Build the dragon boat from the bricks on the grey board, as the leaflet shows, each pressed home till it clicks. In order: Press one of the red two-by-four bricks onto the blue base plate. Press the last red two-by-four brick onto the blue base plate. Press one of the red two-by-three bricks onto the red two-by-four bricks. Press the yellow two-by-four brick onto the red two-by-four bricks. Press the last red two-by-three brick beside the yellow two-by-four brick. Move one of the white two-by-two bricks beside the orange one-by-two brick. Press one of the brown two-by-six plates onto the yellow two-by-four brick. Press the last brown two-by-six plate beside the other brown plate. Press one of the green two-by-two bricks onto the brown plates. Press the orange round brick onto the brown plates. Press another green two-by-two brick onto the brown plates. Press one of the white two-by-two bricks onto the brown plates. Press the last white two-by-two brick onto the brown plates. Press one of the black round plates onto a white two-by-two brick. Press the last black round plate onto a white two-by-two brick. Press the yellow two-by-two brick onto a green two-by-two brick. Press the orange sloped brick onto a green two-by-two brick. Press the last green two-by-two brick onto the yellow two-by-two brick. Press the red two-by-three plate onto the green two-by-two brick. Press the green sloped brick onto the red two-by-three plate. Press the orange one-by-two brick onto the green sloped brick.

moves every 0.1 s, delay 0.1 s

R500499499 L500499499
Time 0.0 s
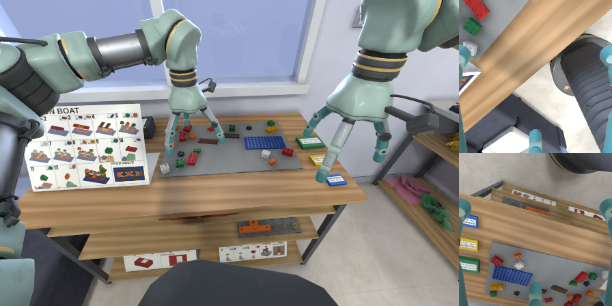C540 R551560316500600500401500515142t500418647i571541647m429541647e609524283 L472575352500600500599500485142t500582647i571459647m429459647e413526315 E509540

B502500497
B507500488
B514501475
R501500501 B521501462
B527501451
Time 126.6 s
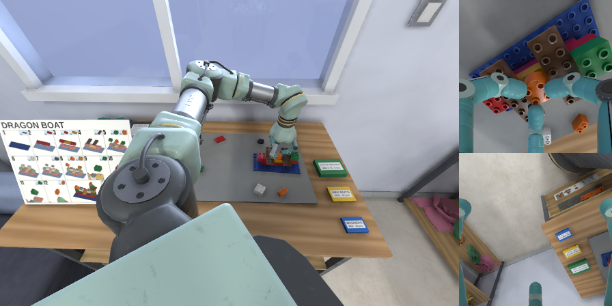C546 R604558243500600500449500586142t500418647i571541647m429541647e615521177 L546635374500600499599500487022t500519633i516491632m482491632e479556364 E559546

hold
hold
Lt500497497i495502497m506502497
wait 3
L498499499
hold
hold
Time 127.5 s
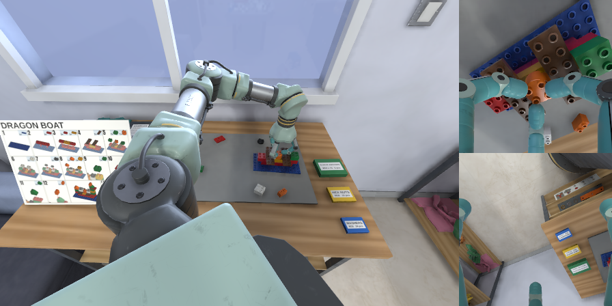C546 R604558243500600500449500586142t500418647i571541647m429541647e615521177 L546635374500600499599500488022t500520632i516492632m483491632e479556364 E559546

hold
L499498498t500497498i496501498m504501498
Lt500499500i499501500m501500500
L500497499t500501500i501500500m499500500
L500496499t500502500i502499500m498499500
L498490498t500504500i503498500m497498500
L495485497t500505500i505497500m496497500e497490501
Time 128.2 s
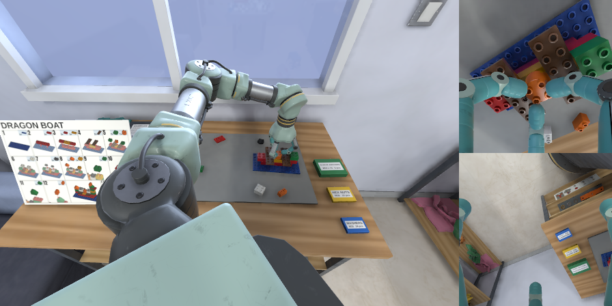C546 R604558243500600500449500586142t500418647i571541647m429541647e615521177 L546634373500600499599500488026t500522633i518491632m481491632e478556364 E559546

L487483495i504497500
L477486492i503497501m498498501
L463491488500499500500
L452495486500498500500
L443498483500497500500
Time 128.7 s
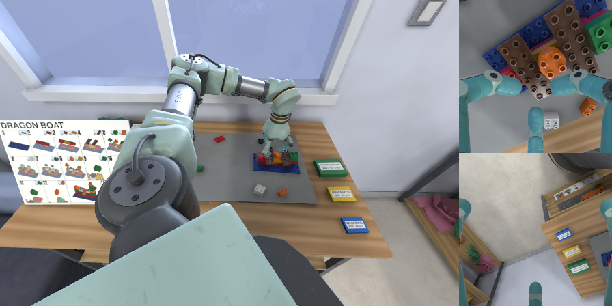C546 R604557243500600500449500586142t500418647i571541647m429541647e615521177 L537629371500600499599500488034t500526633i522488633m478488633e471553364 E559546

L439499482500497500500
L437500481500497501500
L437500481500497501500
L437501480500497501500
L437502480500497500500
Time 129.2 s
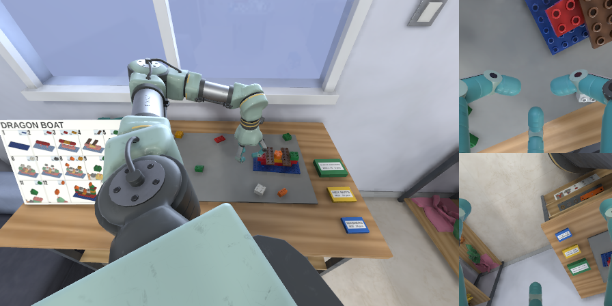C546 R604557243500600500449500586142t500418647i571541647m429541647e615521177 L508630363500600499600500493035t500526633i522487633m478488633e440555358 E559546

L437503481500497500500
L437504481500496500500
L438505481e446505462
L438506481500497501500e446505458
L438507481500497500500e450503454
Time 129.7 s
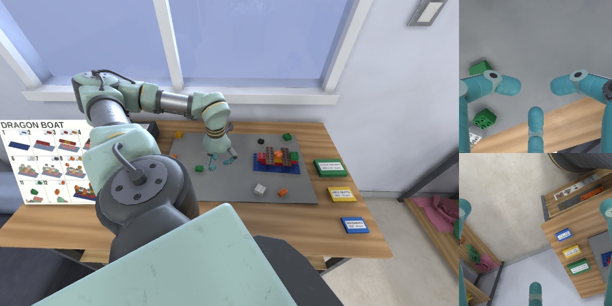C546 R604557243500600500449500586142t500418647i571541647m429541647e615521177 L484632356500600500600500497035t500526633i522487633m478488633e419556346 E559546

L438508481500496500500e452501450
L439508481e456497448
L441508482501497501500e461497448
L448508484501497501500
L456510487
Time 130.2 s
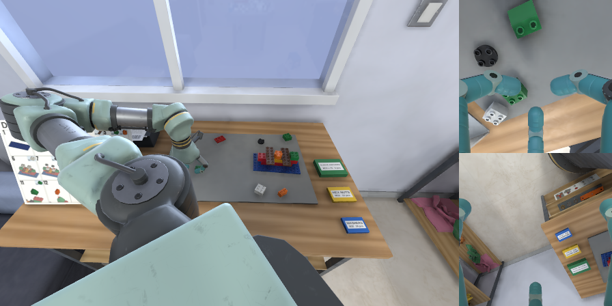C546 R604557243500600500449500586142t500418647i571541647m429541647e616521177 L459636349500600500600500502035t500526633i522487633m478488633e398556324 E559546

L468515490500498500500
L479520493
L489522496e499509496
L496519498e500511500
L499511499
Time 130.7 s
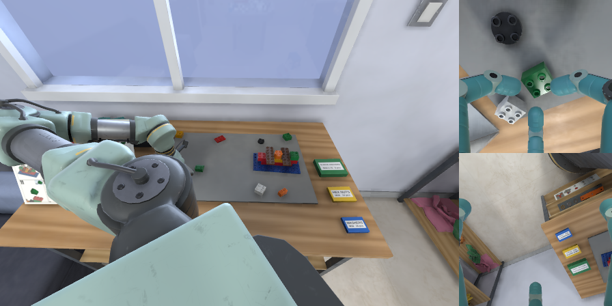C546 R604558243500600500449500586142t500418647i571541647m429541647e616521177 L448644346500600500600500504035t500526633i522487633m478488633e392556313 E559546

L500505499
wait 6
L500498499
hold
hold
Lt500493500i496503500m505502500
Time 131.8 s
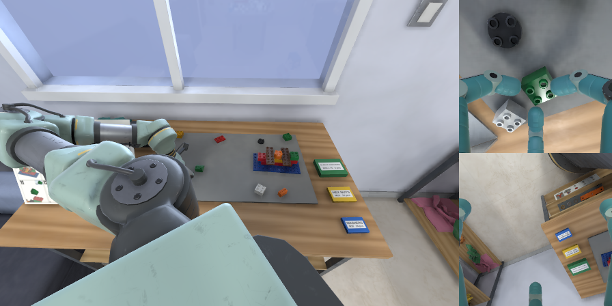C546 R604557243500600500449500586142t500418647i571541647m429541647e616521177 L448646346500600500600500504035t500526633i522487633m478488633e392558313 E559546

L500499499
Li495503500m505502500
Lt500497500i495502500m505503500
Lt500502500i495502500m500501500
Li499500500m501501500
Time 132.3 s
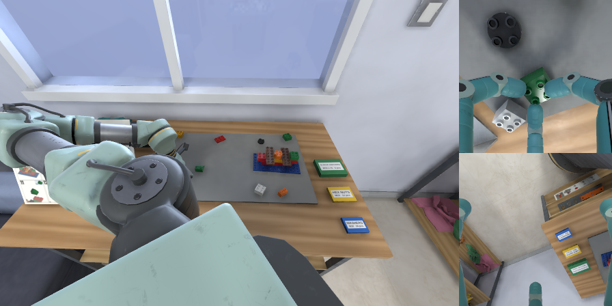C546 R604558243500600500449500586142t500418647i571541647m429541647e616521177 L448646346500600500600500504023t500520633i517491633m483490633e392558313 E559546

Lt500499498i497501497m504502497
Lt500497498i496502496m506503496
hold
Lt500496498i496502498
L500494499i495503498m506504497
L500485499t500495498i494503497
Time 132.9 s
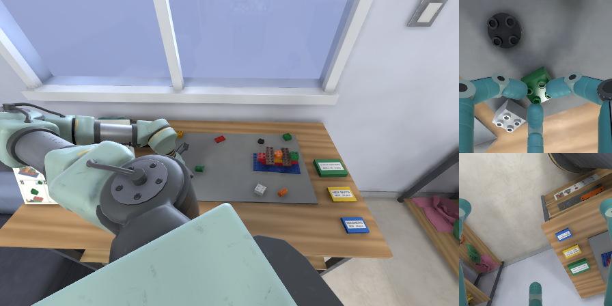C546 R604558243500600500449500586142t500418647i571541647m429541647e616521177 L448646346500600500600500504022t500521632i516491632m484490632e392558313 E559546

L503476500t500494497i494504496m507505496
L508471501
L518473505
L531478509500501500500e516499529
L543482514500502500500e524504541
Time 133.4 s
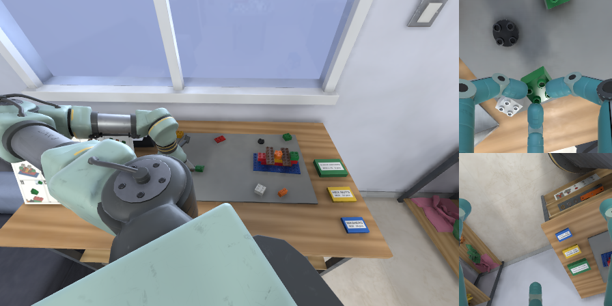C546 R604557243500600500449500586142t500418647i571541647m429541647e616521178 L453636348500600500600500504022t500521633i516491632m483490633e394554317 E559546

L553484518500503500500e534506551
L559484520500503500500e542504556
L561485521500503500500e548503556
L562486520500503500500e552502553
L562487520500503500500
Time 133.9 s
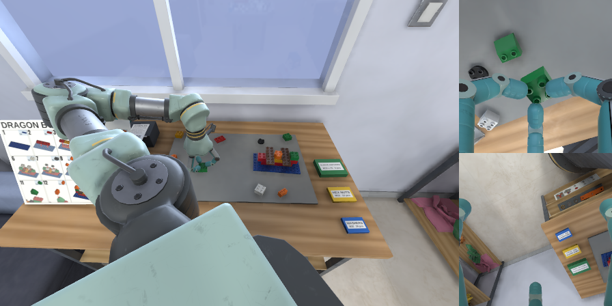C546 R604558243500600500449500586142t500418647i571541647m429541647e615521177 L477630356500600500600500500022t500521633i516491632m483491633e411556339 E559546

L562487520500504500500
L562489520
L562490521501503499500
L562492521501503499500
L562493520501504499500
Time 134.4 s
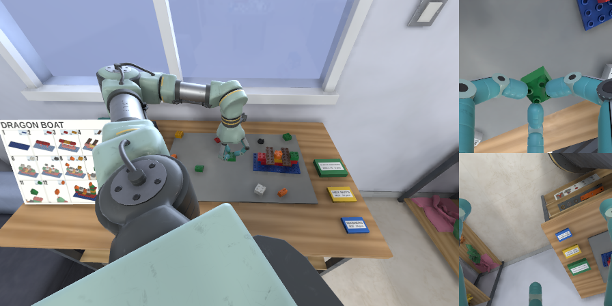C546 R604557243500600500449500586142t500418647i571541647m429541647e615521177 L501626365500600500600500495022t500521633i516491632m483491633e430555353 E559546

L560495519
L555496517500503500500e559495518
L548498516e551495513
L537501512501502499500
L525506508
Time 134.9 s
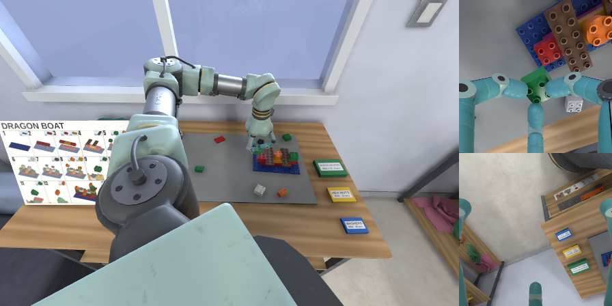C546 R604558243500600500449500586142t500418647i571541647m429541647e615522177 L526626373500600500600500491022t500521633i516491632m483491633e458554363 E559546

L513507503
L506504501t500493496i495504497
hold
L500499499500500500500
hold
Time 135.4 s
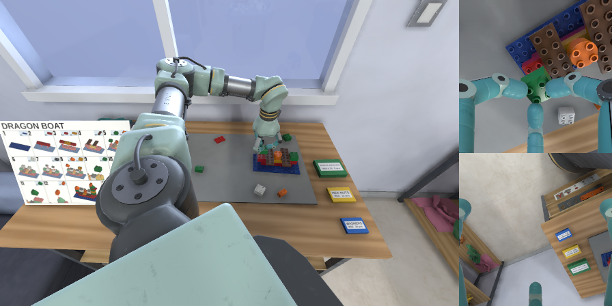C546 R604558243500600500449500586142t500418647i571541647m429541647e615522177 L530628375500600500600500490022t500520633i516491632m484490633e462554363 E559546

hold
L498503499500502501500
L497507500500504501500
L497511500
L498511500
L499507499500501500500i495505497m506506496
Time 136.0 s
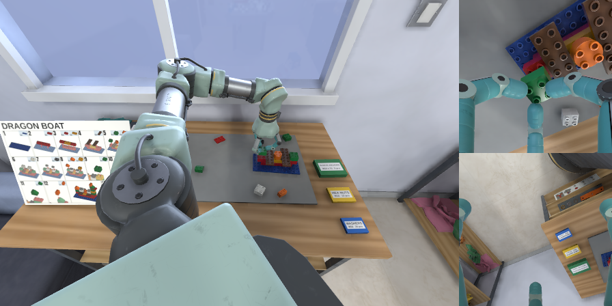C546 R604558243500600500449500586142t500418647i571541647m429541647e615522177 L529631375499600500599501487022t500520633i516491632m484490633e462555363 E559546

L500503499
hold
hold
hold
L500500498501500501500
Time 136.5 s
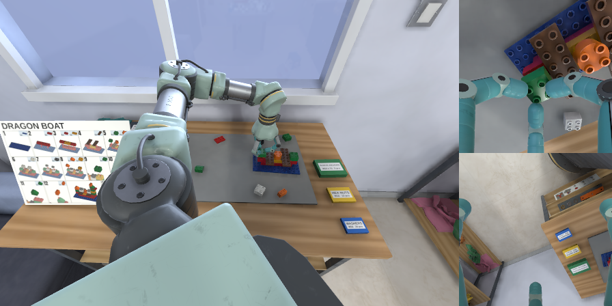C546 R604558243500600500449500586142t500418647i571541647m429541647e615522177 L530633375499600500599501486022t500520633i516491633m483491633e462556363 E559546

L500501498
L500502498
L500502499
L500501499
hold
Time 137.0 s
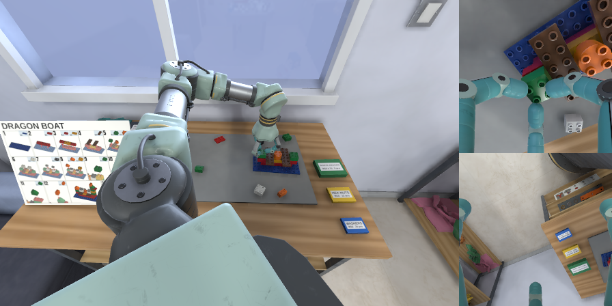C546 R604558243500600500449500586142t500418647i571541647m429541647e615522177 L530634375498600501599502486022t500520633i516491633m483491633e463556364 E559546

L500499499
hold
L499499499
L498499499
L499500498
L499500497
L500500498
hold
L500503499
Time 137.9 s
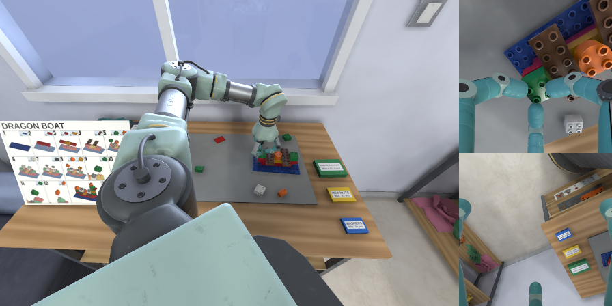C546 R604558243500600500449500586142t500418647i571541647m429541647e615522177 L530634375498600501599502486022t500520633i516491632m483491633e463557364 E559546

L500507499
L499510499t500493495m506505497
L499511499
L499509499
hold
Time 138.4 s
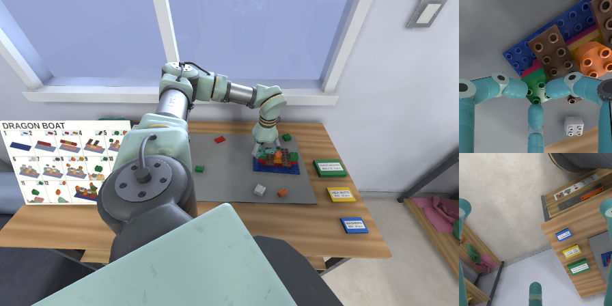C546 R604558243500600500449500586142t500418647i571541647m429541647e615522178 L530636376499600501599501486022t500520632i516491632m483491632e464557364 E559546

L499506499t500495498i493504496m508504496
L499504499
L499501499
L499499499
hold
L499499499
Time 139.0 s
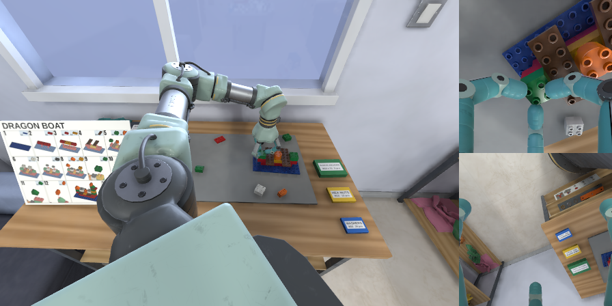C546 R604558243500600500449500586142t500418647i571541647m429541647e615522177 L530636375498600500599502486022t500520632i516491632m483490632e464557364 E559546

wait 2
L499498499t500497499i496502498m504502498
Lt500500499i499500500m501500500
Lt500502500i501499500m499499500
L499496498t500503500i503498500m497498500
L499490496t500504500i504497500m496498500
L499484492t500504500i505497500m496498500
L498483483500501500500
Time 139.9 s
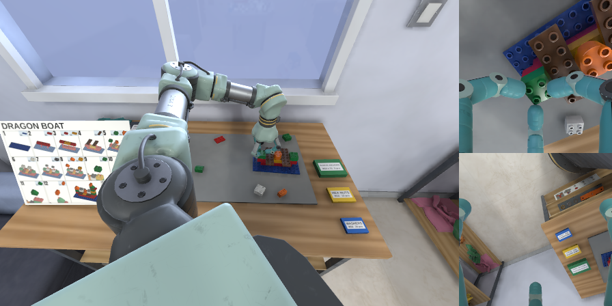C546 R604558243500600500449500586142t500418647i571541647m429541647e615522177 L529635375498600500599502486028t500523632i518490632m481489632e463557363 E559546

L496486473500504500500t500502501i503499501m498499501
L494492461500510500500
L493497452500517500500
L493502446499521499500
L492505444499523499500
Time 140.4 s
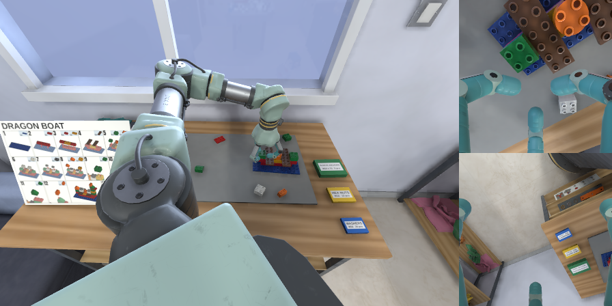C546 R604558243500600500449500586142t500418647i571541647m429541647e615522177 L528630361499600501596502474035t500526633i522488633m478488633e460555363 E559546

L492508447499522499500
L493509453499519500500e508501502
L495510465499513500500
L497510476499508500500
L498507487
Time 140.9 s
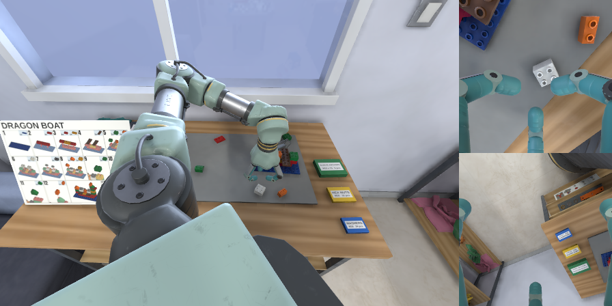C546 R604558243500600500449500586142t500418647i571541647m429541647e615521177 L525633343499600500586501449035t500526633i522488633m478488633e461556363 E559546

hold
hold
hold
hold
L500505499
L500512499
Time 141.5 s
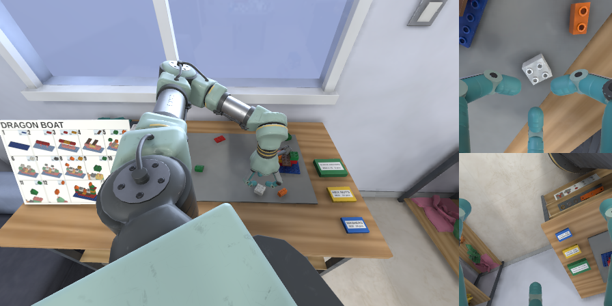C546 R604557243500600500449500586142t500418647i571541647m429541647e615521177 L525635339499600500584500446035t500526633i522488633m478488633e462556363 E559546

L499519500501501500500
L499522500
L499520499
L500515499
L500508499500500499500
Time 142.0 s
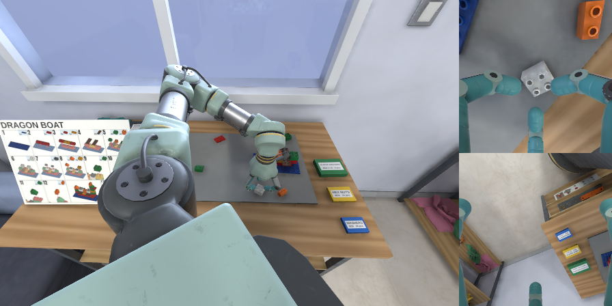C546 R604557243500600500449500586142t500418647i571541647m429541647e615521177 L525643340499600500584501446035t500526633i522488633m478488633e464559363 E559546

hold
L499500499
hold
hold
Lt500493500i495502500m505502500
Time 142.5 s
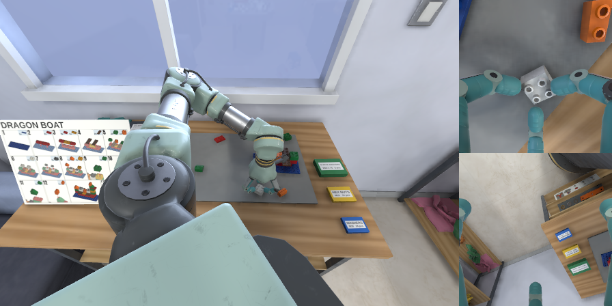C546 R604557243500600500449500586142t500418647i571541647m429541647e615521177 L525646340500600500584500446035t500526633i522488633m478488633e464561363 E559546

hold
Li495502500m505503500
Lt500497500i495503500m505503500
Lt500497500i495503500m504503500
Lt500497500i498501500m505503500
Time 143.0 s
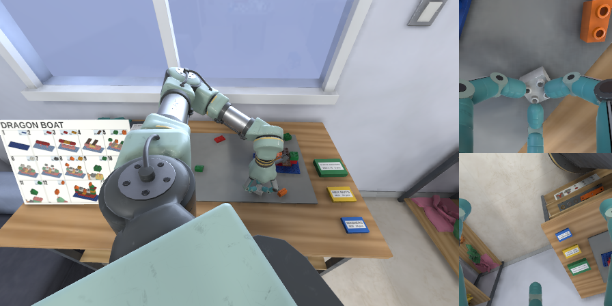C546 R604557243500600500449500586142t500418647i571541647m429541647e615521177 L525645340500600500584500446022t500519633i517490633m483490633e464561363 E559546

Lt500500499i497502498m503502498
Lt500498497i494503495m506503495
L500495499t500497496i493504494m507504494
L500486499t500495497
L501477501t500495497i492504495
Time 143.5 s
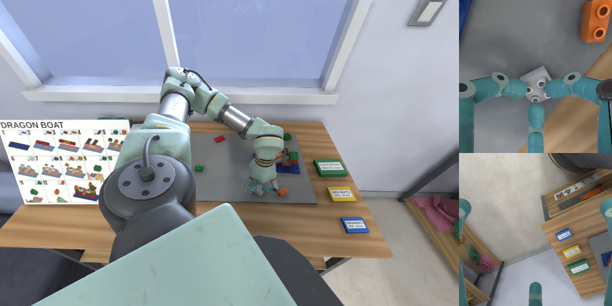C546 R604557243500600500449500586142t500418647i571541647m429541647e615521177 L525645340500600500584500446022t500520633i517491633m484491633e464560363 E559546

L502470505500499500500
L506469512500496500500
L510471521500490500500
L514474529500484500500
L516477534500481500500
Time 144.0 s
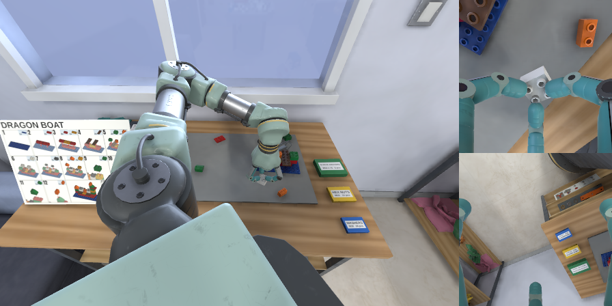C546 R604557243500600500449500586142t500418647i571541647m429541647e615521177 L528633346500600500589500454022t500520633i517491633m484491633e462556364 E559546

L517479536500479500500
L517481537500479501500
L516485535500480500500
L516489533501482500500
L512496527501486500500
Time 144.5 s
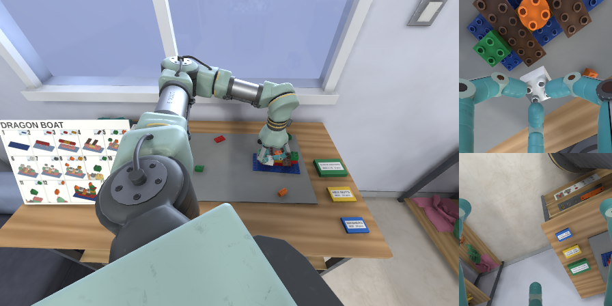C546 R604557243500600500449500586142t500418647i571541647m429541647e615521177 L534626361500600499598500480022t500520633i517491633m484491633e465554364 E559546

L509502519501491500500
L505506510
L502504504
hold
hold
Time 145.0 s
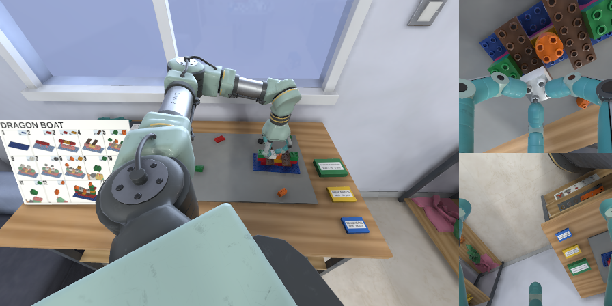C546 R604557243500600500449500586142t500418647i571541647m429541647e615521177 L537627368500600500599500490022t500520633i517491633m484491633e468554364 E559546

hold
L499503499500499500500
L499507499500499501500
L499509503
L499507506
L500503510
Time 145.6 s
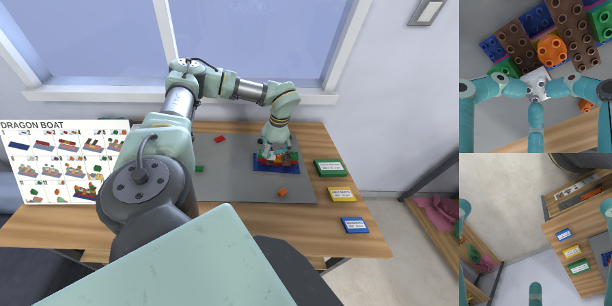C546 R604557243500600500449500586142t500418647i571541647m429541647e615521177 L537630368499600500600501491022t500520633i517491633m484491633e469555364 E559546

L500500511
L500499512
L500500511
L500500507
hold
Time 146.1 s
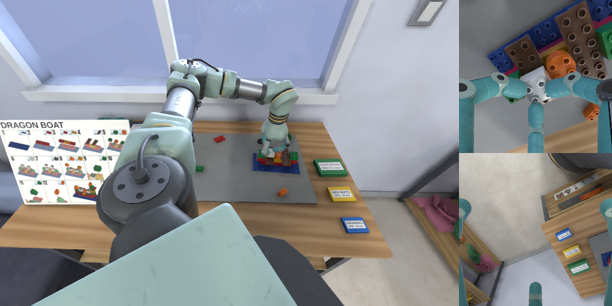C546 R604557243500600500449500586142t500418647i571541647m429541647e615521177 L537631374499600500600501491022t500520633i517491633m484491633e470556364 E559546

hold
L500498499
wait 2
L500499499500499499500
L499500499
hold
L499500499
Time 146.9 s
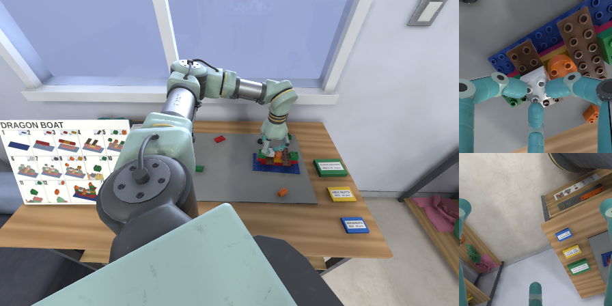C546 R604557243500600500449500586142t500418647i571541647m429541647e615521177 L537632374500600500600500492022t500520633i517491633m484491633e469556364 E559546

hold
L501500499
hold
L500499499
L498499499
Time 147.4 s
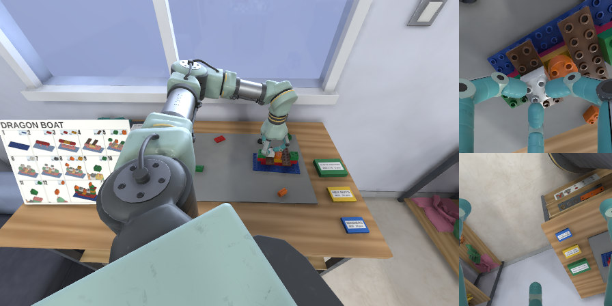C546 R604557243500600500449500586142t500418647i571541647m429541647e615521177 L538632374500600500600500492022t500520633i517491633m484491633e470556364 E559546

hold
L498499498
L499499497
L500500497
L501500498
L501502499
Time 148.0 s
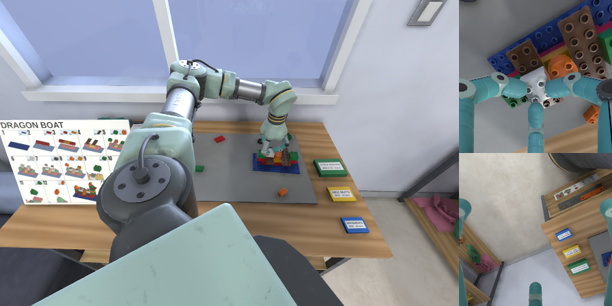C546 R604557243500600500449500586142t500418647i571541647m429541647e615521177 L537632374500600500600500492022t500520632i517491632m484491633e469556364 E559546

L500505499
L500507499
L499509499
L500510499
L499510499
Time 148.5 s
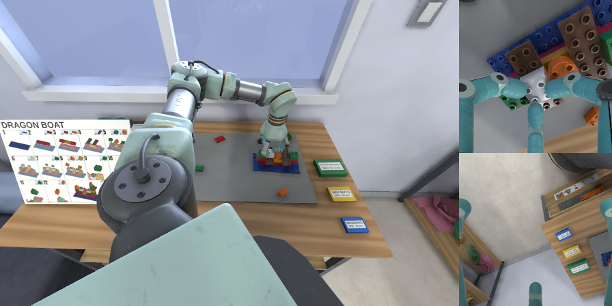C546 R604557243500600500449500586142t500418647i571541647m429541647e615521177 L538633374500600500600500492022t500520632i517490632m483491632e470557364 E559546

Li493504497m508505496
hold
L499506499
L499503499
L499500499
